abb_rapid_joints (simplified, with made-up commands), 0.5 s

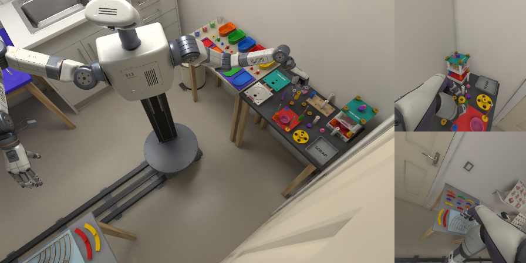R joints 41 123 -41 119 109 -46 8, 390 -488 405, 0 0 -100, 100 0 0, 96, tips 15 -12 123, 21 106 124, 4 106 125, -13 107 122, -28 104 102. L joints -21 36 71 96 51 -70 29, 298 737 224, 53 -17 -83, -35 -94 -3, 5, tips 15 -33 124, 16 -61 125, 7 -45 63, -10 -43 56, -22 -41 52. Torso joints 791. Base. Camera 891 60 1276, -46 9 -88, 30 95 -6
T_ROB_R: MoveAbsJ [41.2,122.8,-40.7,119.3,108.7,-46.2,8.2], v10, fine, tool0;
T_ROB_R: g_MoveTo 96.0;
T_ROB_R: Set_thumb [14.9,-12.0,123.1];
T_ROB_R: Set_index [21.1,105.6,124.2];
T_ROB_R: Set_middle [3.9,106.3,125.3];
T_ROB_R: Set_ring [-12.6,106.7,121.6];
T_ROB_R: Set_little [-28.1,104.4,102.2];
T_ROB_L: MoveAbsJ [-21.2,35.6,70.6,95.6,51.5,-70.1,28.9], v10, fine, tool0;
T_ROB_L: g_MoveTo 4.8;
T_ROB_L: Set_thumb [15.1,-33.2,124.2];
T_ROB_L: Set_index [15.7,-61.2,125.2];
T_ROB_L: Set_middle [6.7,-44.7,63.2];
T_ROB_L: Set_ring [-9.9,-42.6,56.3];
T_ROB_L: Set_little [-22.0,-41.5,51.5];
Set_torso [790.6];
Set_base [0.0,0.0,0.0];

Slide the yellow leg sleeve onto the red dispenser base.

T_ROB_R: MoveAbsJ [41.3,122.9,-40.8,119.4,108.8,-46.1,8.1], v10, fine, tool0;
T_ROB_L: MoveAbsJ [-15.2,42.0,59.1,89.1,61.5,-70.0,18.2], v200, fine, tool0;
T_ROB_L: g_MoveTo 0.0;
T_ROB_L: Set_thumb [16.3,-42.2,121.4];
T_ROB_L: Set_index [17.3,-52.6,122.6];
T_ROB_L: Set_middle [6.8,-44.6,64.6];
T_ROB_L: Set_ring [-9.8,-42.5,57.1];
T_ROB_L: Set_little [-21.3,-41.7,52.2];
